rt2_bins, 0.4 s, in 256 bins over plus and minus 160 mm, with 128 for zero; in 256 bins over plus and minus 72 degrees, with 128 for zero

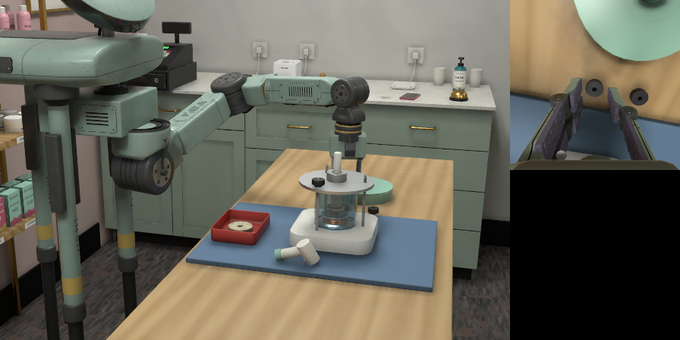R 672 179 47, -1 0 -100, 98 21 0, 34. Base. Camera 879 -1408 564, -25 93 -28, 96 26 0

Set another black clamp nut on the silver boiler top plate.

0 128 128 125 128 128 128 184 128 128 128
